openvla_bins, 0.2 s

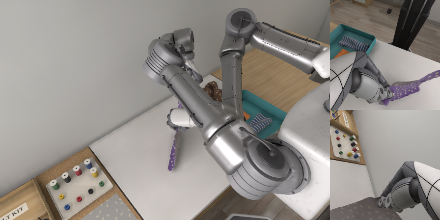R 43 68 923, -5 32 95, -97 -25 3, 0, tips 17 43 136, 18 55 136, 7 48 67, -11 46 60. L 87 -71 1060, -44 86 27, -90 -41 -15, 0, tips 17 -41 136, 18 -56 136, 7 -48 68, -12 -47 60. Base. Camera 1783, -5 -71 -70

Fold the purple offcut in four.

127 116 117 128 130 126 0 128 128 128 128 128 128 128 128 128 128 128 128 127 116 118 127 130 126 0 128 128 128 128 128 128 128 128 128 128 128 128 128 128 128
